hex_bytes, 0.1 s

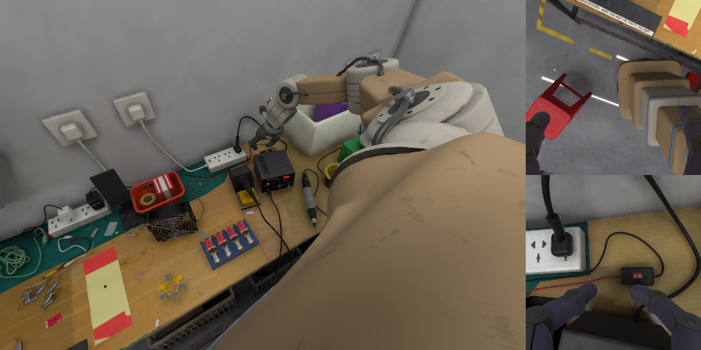R -2 608 646, -23 91 35, 92 9 39, 33, tips 0 -25 146, 0 25 147. L -378 348 -160, 0 100 0, 57 0 82, 126, tips 0 75 146, 0 -74 147. Base. Head -55 50. Camera 688, 0 77 64, 100 0 0

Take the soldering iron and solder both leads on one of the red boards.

81A7FA7C6800800800B7A800800800800800800800800800800800800000800800800800800800800800800800800
